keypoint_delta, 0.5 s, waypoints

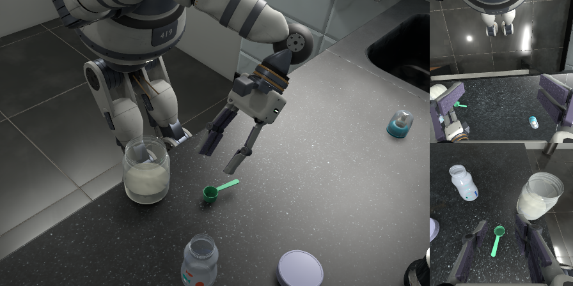R 60 552 531, -47 74 -47, -71 -1 70, 50. L 66 364 905, 0 100 -1, 73 0 68, 120. Camera 655, 6 70 71, 100 -9 0

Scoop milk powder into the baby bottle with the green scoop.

R551574535462443468465443471 L500500500500501500500500500
